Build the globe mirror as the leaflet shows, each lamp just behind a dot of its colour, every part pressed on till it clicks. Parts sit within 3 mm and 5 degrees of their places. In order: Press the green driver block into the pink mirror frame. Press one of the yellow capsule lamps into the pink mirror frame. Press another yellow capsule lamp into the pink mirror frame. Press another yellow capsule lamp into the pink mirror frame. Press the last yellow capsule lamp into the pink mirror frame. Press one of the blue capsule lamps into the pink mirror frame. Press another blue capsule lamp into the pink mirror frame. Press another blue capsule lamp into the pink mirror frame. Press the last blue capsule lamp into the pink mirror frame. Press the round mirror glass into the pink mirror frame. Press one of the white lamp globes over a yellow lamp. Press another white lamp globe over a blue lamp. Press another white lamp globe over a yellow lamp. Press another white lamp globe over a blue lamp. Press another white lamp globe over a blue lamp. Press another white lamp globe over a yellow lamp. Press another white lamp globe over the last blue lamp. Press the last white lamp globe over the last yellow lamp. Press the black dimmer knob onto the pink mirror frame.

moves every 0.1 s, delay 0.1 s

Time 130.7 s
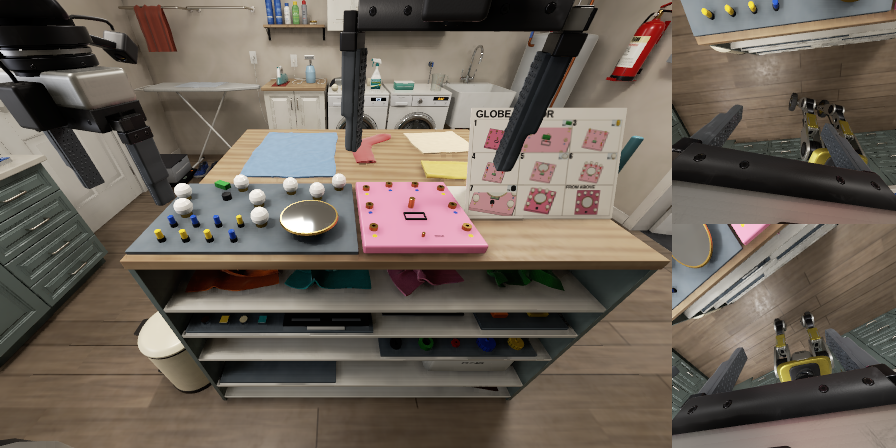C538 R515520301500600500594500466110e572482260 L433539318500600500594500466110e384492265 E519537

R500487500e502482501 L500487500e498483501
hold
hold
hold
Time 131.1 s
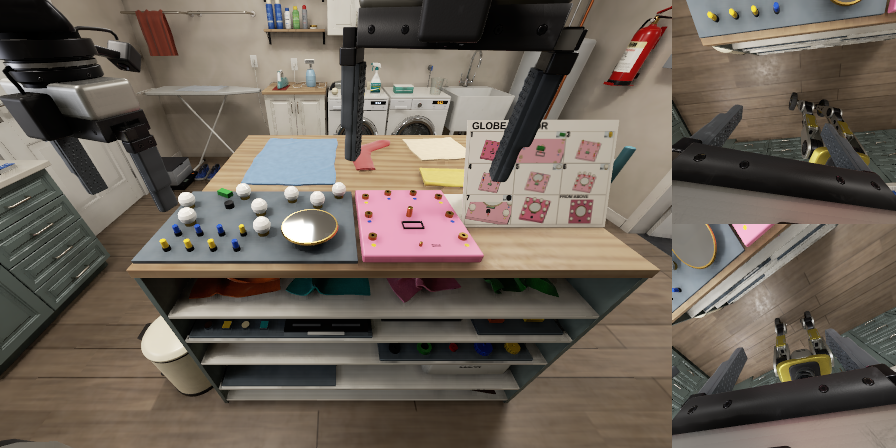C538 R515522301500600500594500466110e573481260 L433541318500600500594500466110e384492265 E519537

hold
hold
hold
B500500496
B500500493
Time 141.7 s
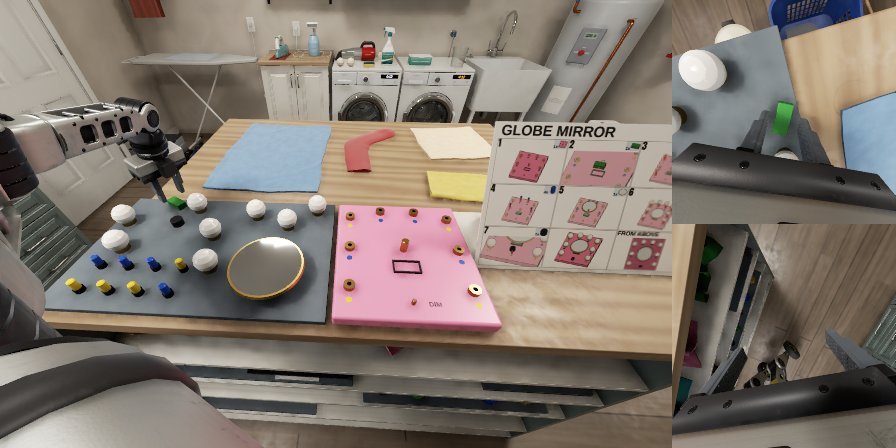C543 R612586232515598509552500415110e601544156 L388601388485598509552500585040e397534312 E528543

L501511499
L501510500
L500508500
L500505500
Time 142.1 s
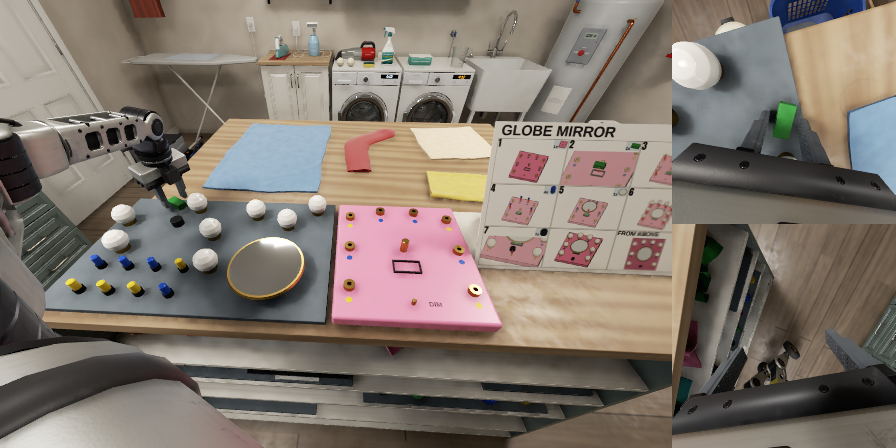C543 R612586232515598509552500415110e601544156 L388605387485599509552500585040e397535312 E528543

L500502500
hold
L500500500500500501460
hold
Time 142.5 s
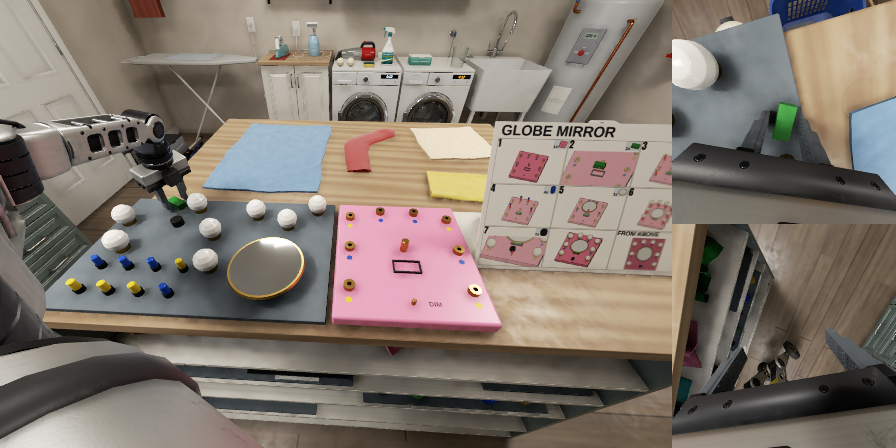C543 R613586232515598509552500415110e601544156 L388606387485598509552500585038e397535312 E528543

hold
L500500500
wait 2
L500490500
L503478499
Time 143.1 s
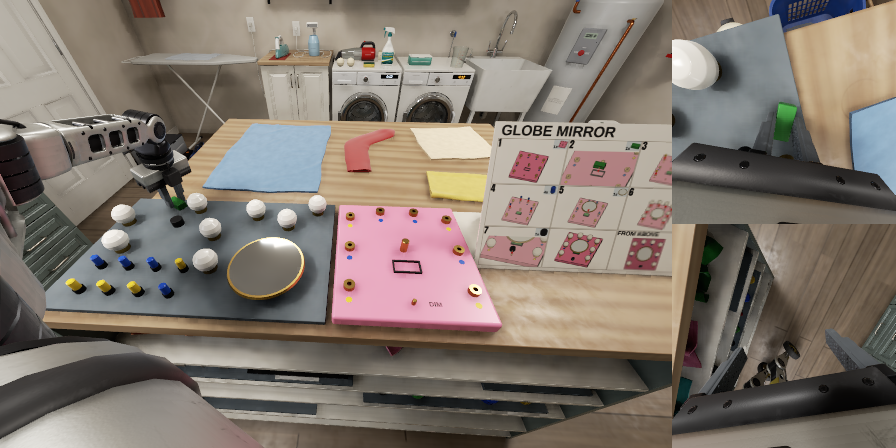C543 R613586232515598509552500415110e601544156 L388606387484598509552501585023e398535312 E528543

L512467495500502499500
L522463492500505500500
L529471489500510500500
L534484487499515500500
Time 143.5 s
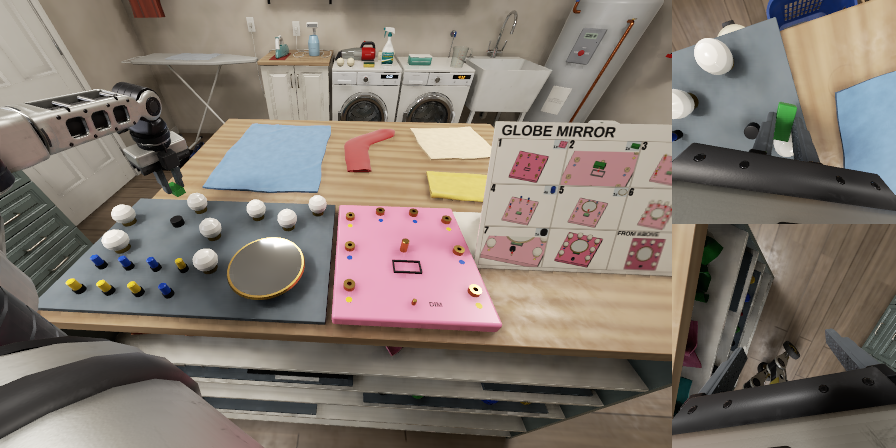C543 R612586232515598509552500415110e601544156 L397590384486598511559500580023e392531307 E528543

L534493488499518500500
L533498488500519500500
L532501488500518499500
L533501488499518499500
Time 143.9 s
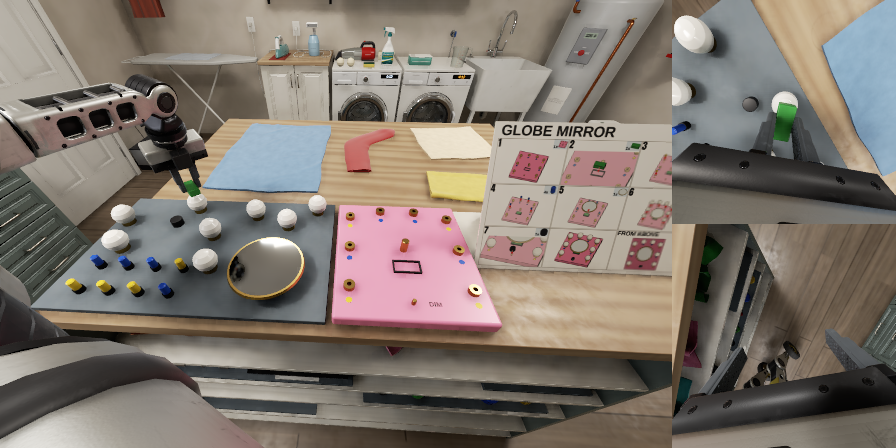C543 R613586232515598509552500415110e601544156 L410588379488598514577500564023e390531304 E528543

L533500488499519500500
L532500488500518500500
L532500488500518500500
L532500488500518500500
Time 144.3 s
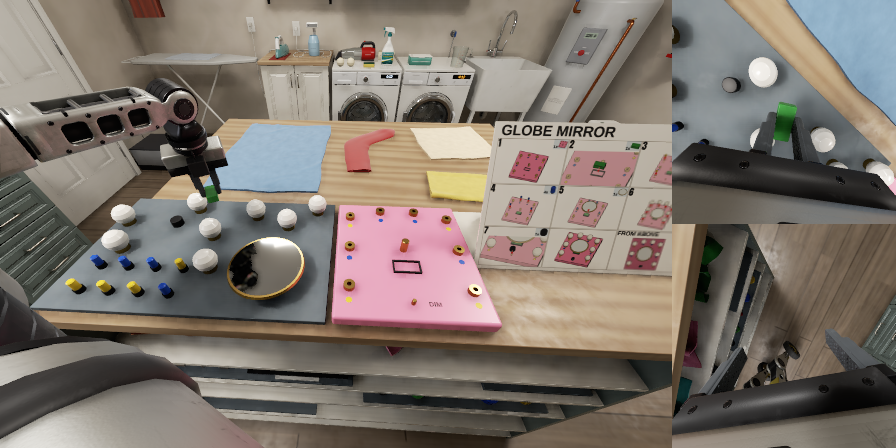C543 R613586232515598509552500415110e601544156 L426589373493598517593501536023e390531304 E528543

L533500488499518499500
Re500501500 L533500488499518499500e504496505
L532500488500518500500
L533500488500518500500
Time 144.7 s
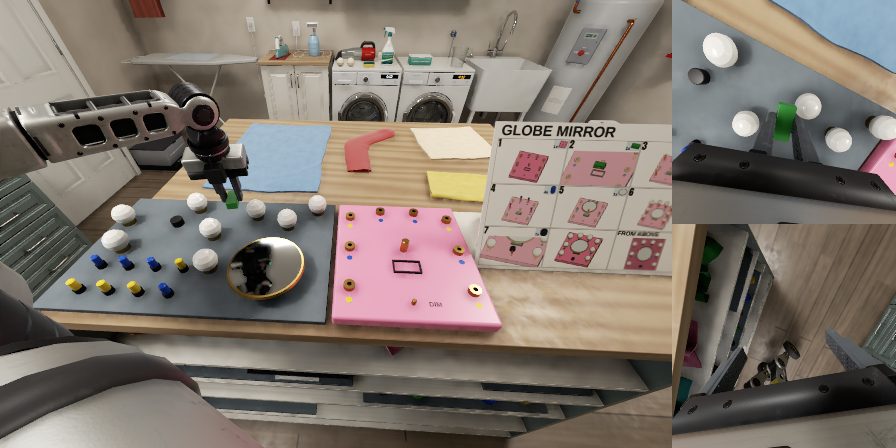C543 R613585232515598509552500415110e601544156 L439589368498598517599500512023e391530305 E528543

L533501488499519500500
L533500488500519500500
L532500488500518500500
L532500488500518500500
